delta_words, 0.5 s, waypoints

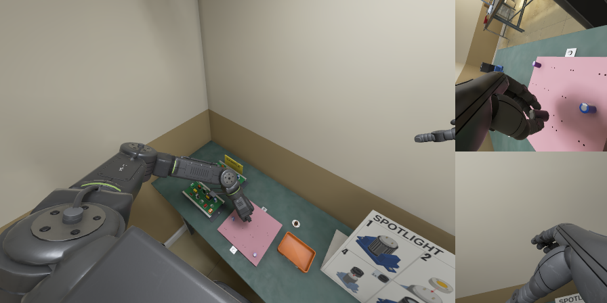R 350 175 211, -28 68 68, 93 1 36, 81, tips 13 -10 103, 18 89 104, 3 90 105, -11 90 102, -24 88 86. L 72 679 285, 31 94 14, -39 -1 92, 9, tips 12 -27 104, 20 -49 105, 5 -48 105, -8 -36 47, -18 -35 43. Base. Camera 757, 0 73 69, 100 0 0

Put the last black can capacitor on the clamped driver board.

R right 0 tipaway 0 L left 64 away 26 ccw 46 close 9t501488496i499506498m500506497r499499499l500501501 B500500500
